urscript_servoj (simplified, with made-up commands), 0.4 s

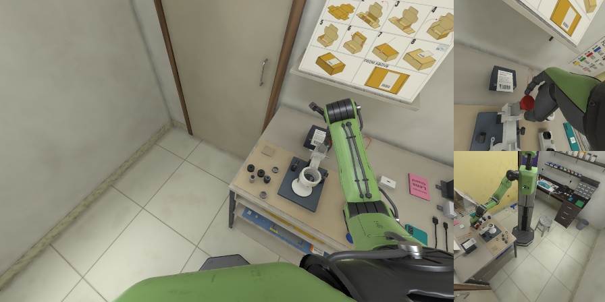R joints 22 34 94 -98 56, 524 -453 251, -2 -1 -100, 43 -90 1, 21, tips 6 22 124, 25 71 126, 7 44 70, -10 41 62. Torso joints 897. Base. Camera 122 -8 801, 57 -6 -82, -11 -99 0
servoj([0.3753, 0.5875, 1.6481, -1.7085, 0.9840])
rq_move(200)
set_thumb([0.006, 0.022, 0.124])
set_index([0.025, 0.071, 0.126])
set_middle([0.007, 0.044, 0.070])
set_ring([-0.010, 0.041, 0.062])
set_torso([0.897])
set_base([0.000, 0.000, 0.0000])

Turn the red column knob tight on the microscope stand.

rq_move(255)
set_thumb([0.004, 0.041, 0.124])
set_index([0.027, 0.053, 0.123])
set_ring([-0.010, 0.041, 0.063])
set_base([0.000, 0.000, -0.0006])
